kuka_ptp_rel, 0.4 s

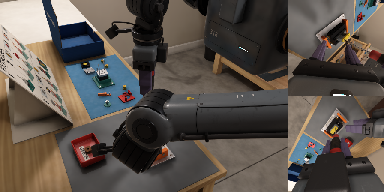R joints 130 0 -107 95 -69 38 44, 411 62 234, -1 1 -100, 62 79 0, 30. L joints 105 42 -117 95 -51 51 -60, 455 132 111, -38 -59 -71, -39 -59 70, 58. Torso joints 522. Base. Camera 657 525 595, -36 -71 -60, -89 45 0

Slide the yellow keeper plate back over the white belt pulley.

R: PTP_REL {A1 -0.62, A2 -0.01, A3 0.58, A4 -0.23, A5 -1.16, A6 -0.53, A7 29.67}
R: GRIP(0.3)
L: PTP_REL {A1 -0.10, A2 -0.05, A3 -0.01, A4 -0.05, A5 0.07, A6 -0.05, A7 -0.02}
SET_torso({t1 0.8})
